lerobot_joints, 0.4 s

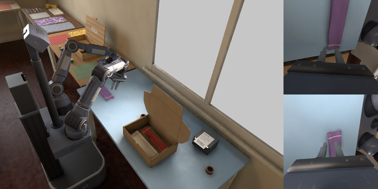R joints -30 50 -5 65 -2 95 121, 453 3 75, -41 1 -91, -91 2 41, 26. L joints -5 37 6 75 -17 96 -74, 458 190 76, -41 0 -91, -91 2 41, 28. Torso joints 345. Base. Camera -148 -1159 1070, 47 62 -63, 81 -58 3
{"right_j1.pos": -29.8, "right_j2.pos": 50.1, "right_j3.pos": -5.2, "right_j4.pos": 65.0, "right_j5.pos": -1.9, "right_j6.pos": 95.2, "right_j7.pos": 121.3, "right_grip.pos": 24, "left_j1.pos": -4.7, "left_j2.pos": 37.2, "left_j3.pos": 5.6, "left_j4.pos": 75.4, "left_j5.pos": -17.4, "left_j6.pos": 95.8, "left_j7.pos": -74.2, "left_grip.pos": 25, "t1.pos": 344.5, "forward.pos": 0.0, "left.pos": 0.0, "turn_left.pos": 0.0}

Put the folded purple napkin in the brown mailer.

{"right_j1.pos": -28.1, "right_j2.pos": 54.2, "right_j3.pos": -4.8, "right_j4.pos": 66.4, "right_j5.pos": 0.3, "right_j6.pos": 94.2, "right_j7.pos": 120.7, "right_grip.pos": 24, "left_j1.pos": -2.8, "left_j2.pos": 41.1, "left_j3.pos": 4.8, "left_j4.pos": 77.3, "left_j5.pos": -17.2, "left_j6.pos": 94.8, "left_j7.pos": -74.7, "left_grip.pos": 25, "t1.pos": 344.6, "forward.pos": 0.1, "left.pos": 0.0, "turn_left.pos": 0.0}
